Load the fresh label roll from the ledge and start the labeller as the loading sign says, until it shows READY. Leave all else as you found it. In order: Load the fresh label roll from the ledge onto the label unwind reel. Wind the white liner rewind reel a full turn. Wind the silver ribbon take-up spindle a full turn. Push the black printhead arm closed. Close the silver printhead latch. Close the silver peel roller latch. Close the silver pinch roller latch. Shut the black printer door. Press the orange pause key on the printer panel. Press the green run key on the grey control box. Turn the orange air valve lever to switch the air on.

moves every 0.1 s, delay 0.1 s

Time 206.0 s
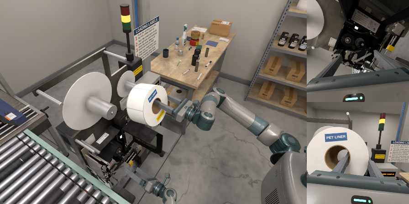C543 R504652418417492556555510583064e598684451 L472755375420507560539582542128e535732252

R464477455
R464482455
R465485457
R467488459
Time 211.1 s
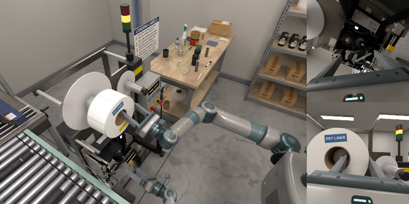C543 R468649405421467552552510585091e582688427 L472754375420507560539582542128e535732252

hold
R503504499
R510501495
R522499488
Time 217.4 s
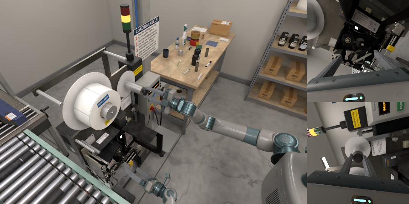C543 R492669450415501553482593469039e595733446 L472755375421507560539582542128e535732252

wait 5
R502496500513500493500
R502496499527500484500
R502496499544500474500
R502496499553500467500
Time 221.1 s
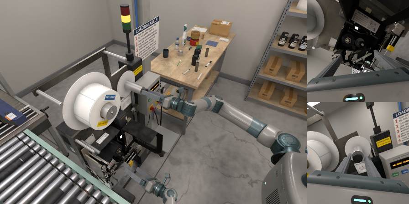C543 R492668450415501553539568562052e605713461 L472755375420507560539582542128e535732252

R501499500439501539500
R501499500439501539500
R501499500439501539500e478542462
R502499500439501539500
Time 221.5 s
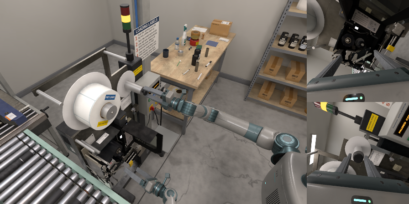C543 R492668450415501553494599490052e597728450 L472755375420507560539582542128e535732252

R502499500439501539500
R502499499441501538500
R501499499449501532500
R501499500461501525500
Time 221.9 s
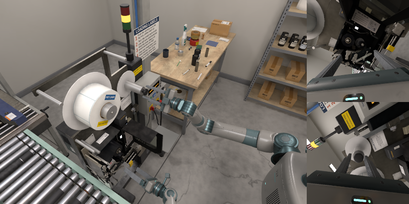C543 R492668450415500553458561432052e590740434 L472755375420507560539582542128e535732252

R502499500476501515500
hold
R502498500496500503500
R502498501499500501460
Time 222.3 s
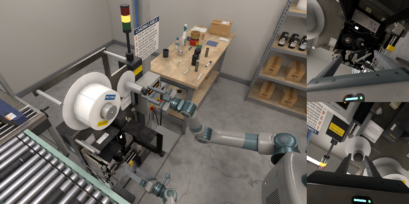C543 R492668450415501553451539422052e588742428 L472755375421507560539582542128e535732252

R502499500500500501460
R501499500501500500460
R503498501501501500490
R503498501503501499490
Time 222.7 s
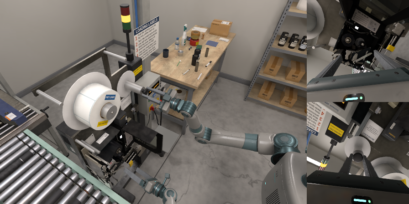C543 R492669449415501553452539422039e588742428 L472755375420507560539582542128e535732252

R503498501513501493490
R503498501526500485500
R503497501541500475500
R503497501552500468500
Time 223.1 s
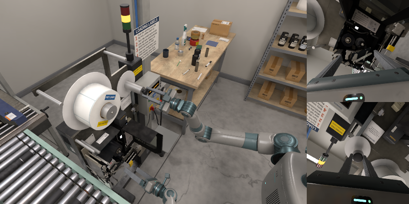C543 R492669449415501553459562433039e590740434 L472755375421507560539582542128e535732252

R503497501559500464500
R503497501562500462500
R503497501562500462500
R503497501562500461500
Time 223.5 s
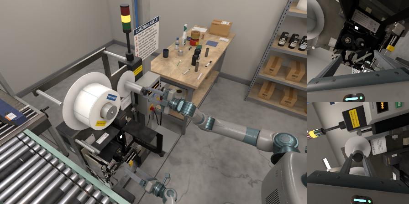C543 R492669449415501553495599491039e597728450 L472755375421507560539582542128e535732252

R503497501562500461500
R503497501563500461500 L501499501500500500460
R503497501563500461500 L499501506500499501460
R503497501562500461500 L496503514500498502460
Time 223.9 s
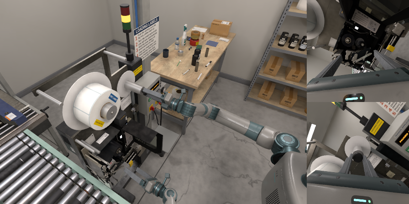C543 R492669449415501553532581550039e604713460 L472755375421507560539582542107e535732252

R503497501562499462500 L489507528500496504460
R503497501562499461500 L483511540500494506460
R503497501562499461500 L478512545499494507483
R503497501562499461500 L476510544498494506500
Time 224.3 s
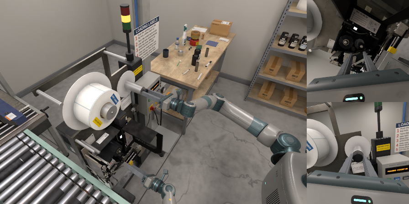C543 R492669449416501554553511584039e610698465 L467758385418503557533583544035e535737267

R503497501562499461500 L474506535498496505500
R503497501561499462500e515456502 L474502526498498503500
R503497501552499467500 L478500516498499502500
R502497501541499474500 L485498510
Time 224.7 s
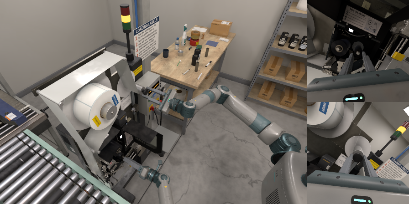C543 R492669450416500554538428559039e614683466 L458760397415500553527586543035e536739281

R502497501525499484500 L492498505
hold
hold
hold
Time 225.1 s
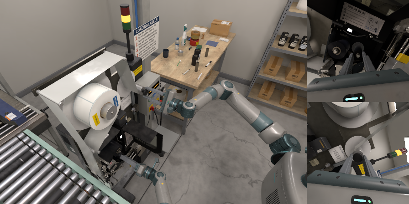C543 R492669450416500554527413541039e616679466 L455760399415500553526587542035e536738284

hold
R503497501500499499523 L501499499500500500464
hold
hold
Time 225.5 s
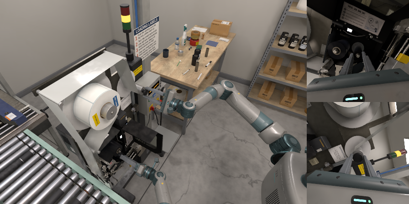C543 R492668450415500553526413541062e616679466 L455760399415500553527587542017e536738284

hold
R503499497 L501498499506500497500
R508499493 L501498499517500490500
R516499489500500500460 L502498499532500480500
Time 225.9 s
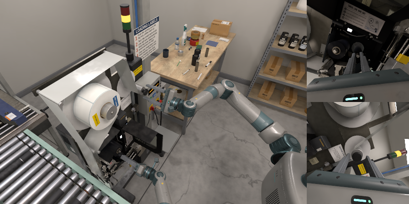C543 R494668449415500553525413542062e617679466 L455760399415500553532580551017e537740283

R525500484498500501460 L501498499546500471500
R528502484494500502460 L501498499556500466500
R526505487488500504500 L501498499560500463500
R522507493483500505460 L501498499561500462500
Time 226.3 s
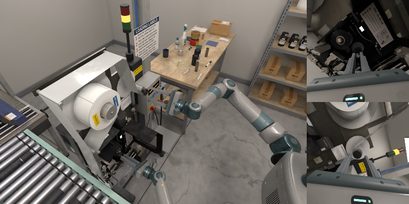C543 R501669445415502552527416547022e619679468 L455760399415500553551530581017e542752283

R518510497479499506478 L501498499561499462500
R517509498478499507500 L501499499562499462500
R517510497478499507500 L501499499561499462500
R516509498478499507500 L501499499561499462500
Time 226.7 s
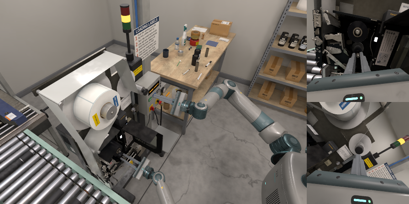C543 R507672444414508551532432566000e622683471 L455760399416500554546449573017e550766287

R515509497479499506500 L501499499561499461500
R513507498481499505500 L501499499561499461500
R510505498486499504500 L501500499561499461500
R507503498491500503500 L501500499561499461500
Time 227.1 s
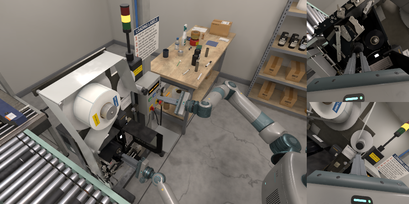C543 R511675444413513547535450579000e625687474 L455760399416500553511402517017e562778295

L501500499561500461500
L501500499556500464500
L502500499545500471500
L502500499530500480500
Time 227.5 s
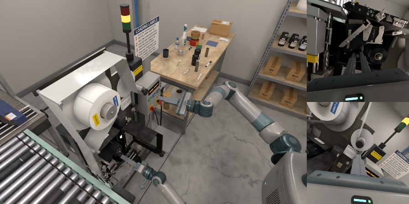C543 R512676444413514547536454581000e625688474 L455760399415500553472415455017e572783307

L502500500516500489500
hold
hold
hold
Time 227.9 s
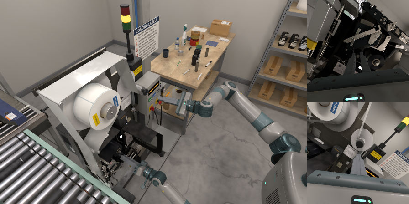C543 R512676444413514547536454581000e625688474 L455760399415500553464426443017e575784309

hold
hold
R500499499
R499500498
R498501497
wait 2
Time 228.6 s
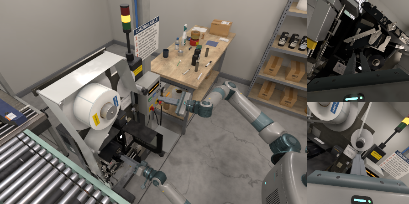C543 R511676443413514547536454581000e624688474 L455760399415500553464426443017e575784309

hold
hold
L502500500499500501510
L502500500499500500506
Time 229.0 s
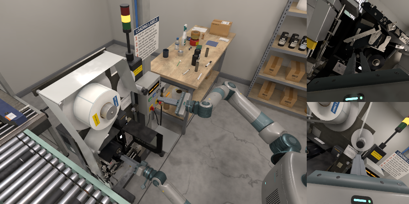C543 R511677443413514547536454581000e624688474 L455760399415500553464426443027e575784309

hold
hold
L501498498495500503500
L500498498487500508500
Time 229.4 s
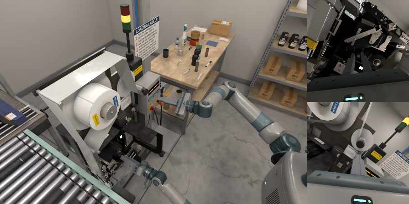C543 R511677443413514547536454581000e624688474 L456760399415500553465425444023e575784309

L500498499475500516500
L500498499460500526500
L501499499448500533500
L501499498441500537500
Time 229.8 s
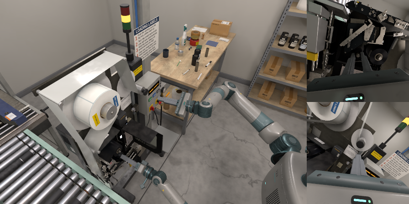C543 R511677443413514547536454581000e624688474 L456760399415500553492401486023e569782303

L501499498439500538500
L500499498439501538500
L501499498439501537500
L500499498439500537500
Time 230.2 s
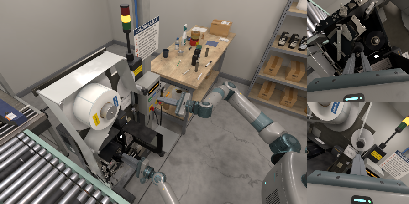C543 R511677443413514547536454581000e624688474 L456760399415500553529416546023e557773291

L501499498440500537500
L500499499440500538500
L500499498439501538500
L500499499439501538500
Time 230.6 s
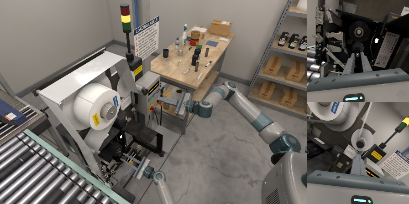C543 R511677443413514547536454581000e624688474 L456760399415499553552482584023e546760285

L501499498439500537500
L501499499439500537500
L501499499439500537500
L500498499439500538500
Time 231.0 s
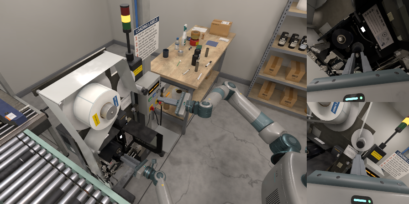C543 R511677443413514547536454581000e624688474 L456760399415499553542561568023e539746283

L500499498445500534500
L500498498459500525500
L501499499475500515500
hold
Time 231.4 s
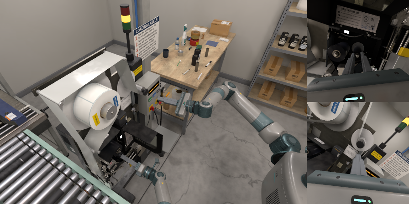C543 R511677443413514547536454581000e624688474 L455760399415499553515596525023e535735284

L501499499496500502500
hold
hold
hold
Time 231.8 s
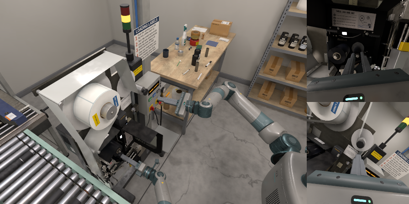C543 R511677443413514547536454581000e624688474 L455760399415500553513597522023e535734285

L501499499500500500477
hold
hold
hold
L502500499504500497500
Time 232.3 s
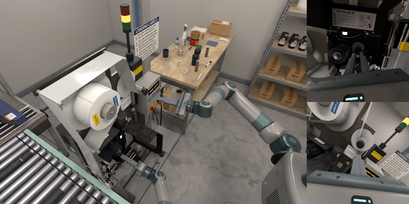C543 R511677443413514547536454581000e624688474 L455760399415500553513597522017e535734285

L502500499512500492500
L502500499524500485500
L502500500539500476500e509527498
L502500500550500469500
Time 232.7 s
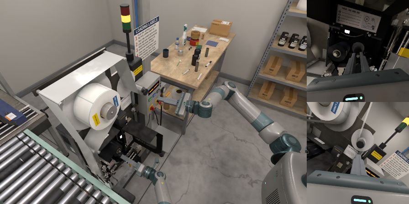C543 R511676443413514547536454581000e624688474 L455760399415500553530582548017e536738284

L502500500556500465500
L502500500558500463500
L502500500559500463500
L502499500560500463500
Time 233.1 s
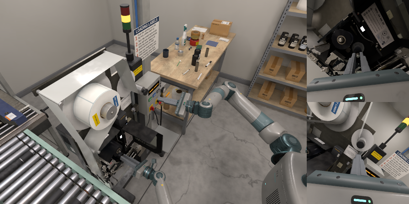C543 R511676443413514547536454581000e624688474 L455760399415500553551528581017e541751283

L502499500560500463500
L502499500559500463500
L502499500559500463500
L502499500559499463500
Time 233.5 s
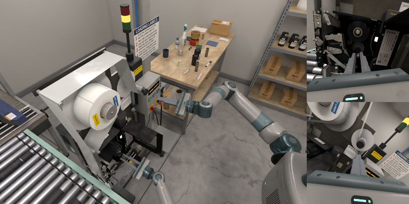C543 R511677443413514547536454581000e624688474 L455760399416500553547452574017e549765286

L502498500559499463500
L502498500559499463500
L502498500559500463500
L502498500559500463500
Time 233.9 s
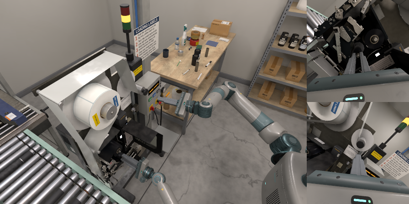C543 R511677443413514547536454581000e624688474 L455760399415500553509402515017e560776294

L502498500560500463500
L502498499553500466500
L501498499540500475500
L501498499525500484500
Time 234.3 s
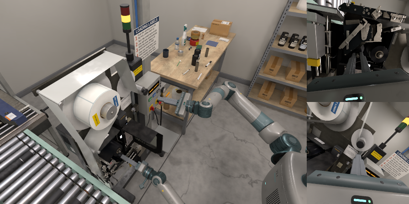C543 R511677443413514547536454581000e624688474 L455760399415500553477410464017e570782304

hold
hold
hold
hold
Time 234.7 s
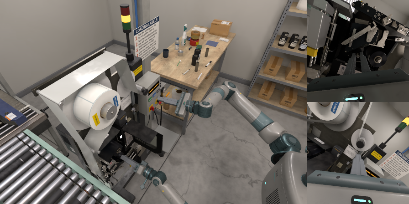C543 R511677443413514547536454581000e624688474 L455760399415500553471416455017e572783306

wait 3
L501497499
hold
hold
L501497499500500500510
L501497499500500500506
hold
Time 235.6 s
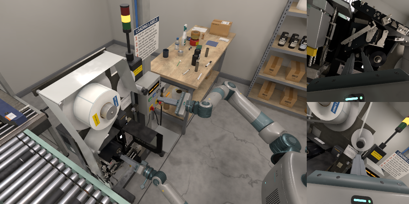C543 R512676443413514547536454581000e624688474 L455759399415500553471416455023e572783306

hold
L504500496
L512500491
L516499488500501502500
L513497488498503505500
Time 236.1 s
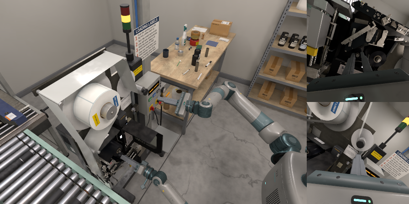C543 R511677443413514547536454581000e624688474 L458760397415500553471416455023e573785304

L506494491495506509500
L501493492492509512500
L499493491491512515500
L498493490490513516500
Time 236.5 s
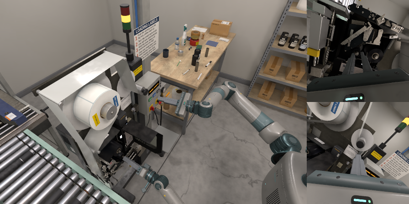C543 R511677443413514547536454581000e624688474 L459758395419495559477410462023e568785293

L499492490490514517477
L500492490490513517500
L500493490489513517500
R501499499 L500494490489513516500
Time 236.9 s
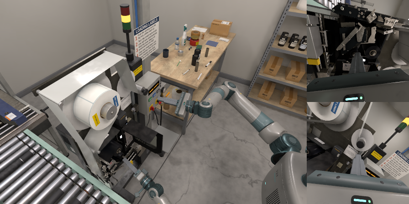C543 R511677443413514547536454581000e624688474 L459756392432488572492403477000e558778278

L498493491490513515500
L495495494492511513500
L491497498494508510500
L487500503496505506500
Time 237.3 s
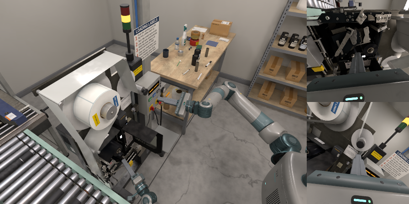C543 R511677443413514547536454581000e624688474 L458755390443486581504401486000e550768270

L485504502
L487509497
L489514491
L490518486
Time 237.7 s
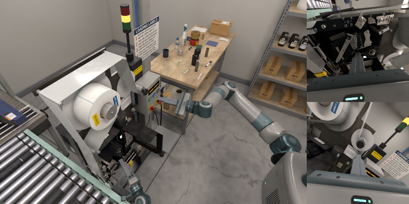C543 R512677443413514547536454581000e624688474 L453757390447486583508401488000e548766272

L492515485
L500507488
L503506488
L500511483
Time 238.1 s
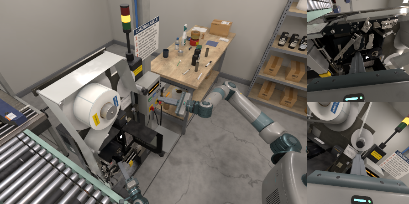C543 R512677444413514547536454581000e624688474 L453760388447485584508401488000e549767271

L494516477
L490514476
L488510476
L487506476
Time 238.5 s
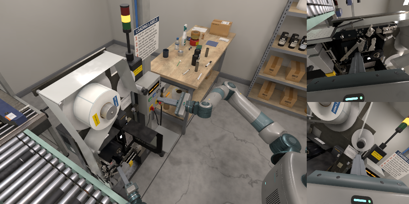C543 R511677443413514547536454581000e624688474 L449765380446486583508401488000e550768268

L486505476
L486505476
L489508480
L492510485
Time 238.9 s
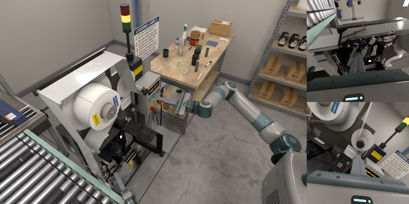C543 R511677443413514547536454581000e624688474 L445767373446486583508401488000e549766265

L495512490
L497514492
L497515492
L497514493
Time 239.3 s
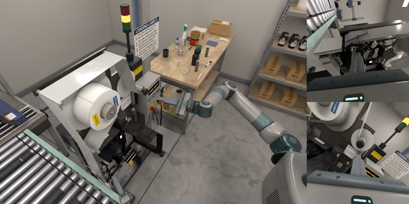C543 R512676444413514547536454581000e624688474 L444769371447485583509401487000e549767267

hold
hold
hold
L499501494
